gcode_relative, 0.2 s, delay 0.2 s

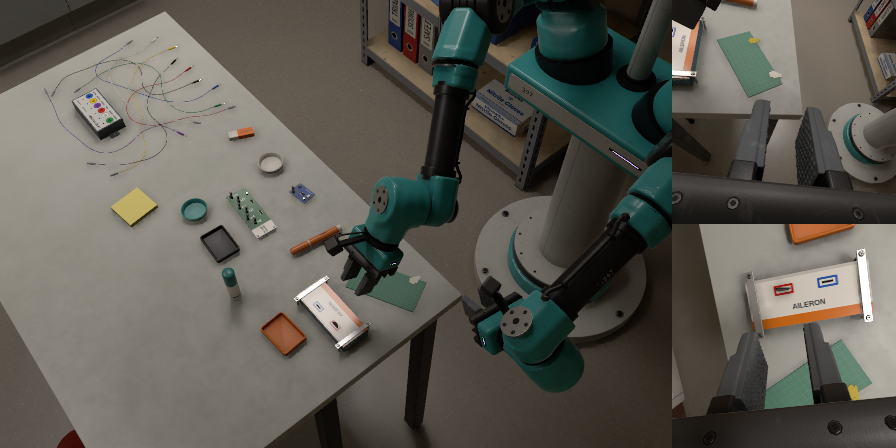R 847 14 126, 52 -1 -86, -3 -100 0, 32. L 741 210 182, -16 -87 -46, -99 17 2, 24. Camera 1270 551 1280, -34 -47 -82, -77 64 -5

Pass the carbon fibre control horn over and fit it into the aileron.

M2
